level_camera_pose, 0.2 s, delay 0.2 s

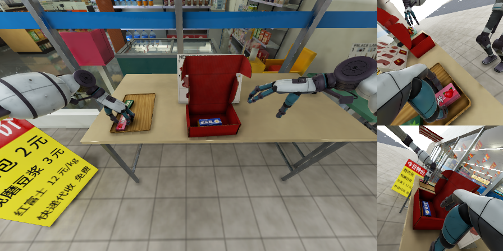R 345 364 442, -28 95 12, -87 -31 40, 119, tips 21 -14 152, 30 129 154, 5 130 155. L -381 518 502, -8 100 0, -100 -8 4, 46, tips 21 -25 153, 30 -91 154, 6 -92 154. Base. Head 0 48. Camera 1345, 0 74 67, 100 0 0
R586591360472595512413469540119t500500500i500500500m500500500 L405630375492600500400492504046t500500500i500500500m500500500 B500500500 E500500

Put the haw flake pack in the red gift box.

Rt500501500i500500501m500499500 L404631376499600500400499504050t500502500i500498500
